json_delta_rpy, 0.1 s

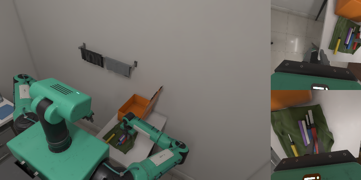R 516 -47 47, 1 0 -100, -5 -100 0, 13. L 435 233 136, 25 -14 -96, 0 -99 14, 29. Base. Camera -138 -368 1063, 72 33 -61, 49 -87 10

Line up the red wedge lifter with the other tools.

{"right": {"position": {"x": -0.4, "y": 6.6, "z": -0.8}, "grip": 0.08}}
